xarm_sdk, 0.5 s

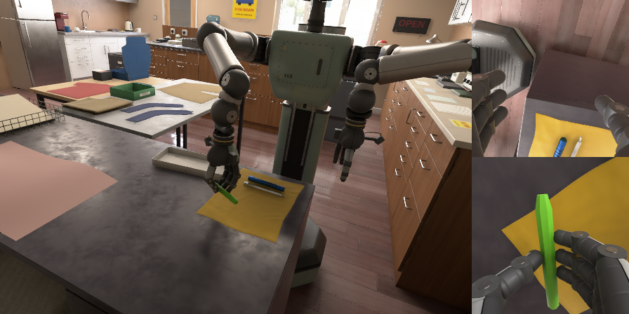R 632 -85 78, -1 0 -100, -89 45 1, 11, tips 0 -17 144, 23 12 146, 0 12 146, -23 12 146. L 366 238 117, -2 1 -100, 99 14 -2, 99, tips 0 60 145, 23 -56 146, 0 -56 147, -23 -57 146. Base. Camera 1266 226 527, -83 -35 -44, -42 90 8
right.set_servo_cartesian([632.5, -84.7, 77.7, 179.4, -0.1, -116.5])
right.set_gripper_position(77)
right.move_thumb(0.0, -17.0, 144.5)
right.move_index(23.0, 12.0, 146.3)
right.move_middle(0.0, 12.1, 146.3)
right.move_ring(-23.0, 12.1, 146.3)
left.set_servo_cartesian([366.1, 238.4, 117.3, -179.0, -0.7, 98.2])
left.set_gripper_position(666)
left.move_thumb(0.0, 60.2, 145.3)
left.move_index(23.0, -56.0, 146.3)
left.move_middle(0.0, -56.3, 146.5)
left.move_ring(-23.0, -56.6, 146.5)
base.move(0.0, 0.0, 0.0)

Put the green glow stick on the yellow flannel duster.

right.set_servo_cartesian([537.1, -32.0, 64.2, 178.7, -0.2, -94.4])
right.set_gripper_position(0)
right.move_thumb(0.0, -8.4, 141.5)
right.move_index(23.0, 7.3, 144.5)
right.move_middle(0.0, 7.3, 144.5)
right.move_ring(-23.0, 7.4, 144.5)
left.set_servo_cartesian([366.9, 178.8, 97.5, -179.2, -0.3, 94.2])
left.set_gripper_position(440)
left.move_thumb(0.0, 46.0, 145.0)
left.move_index(23.0, -34.0, 146.4)
left.move_middle(0.0, -34.3, 146.6)
left.move_ring(-23.0, -34.5, 146.5)
base.move(-0.1, 0.1, 0.0)
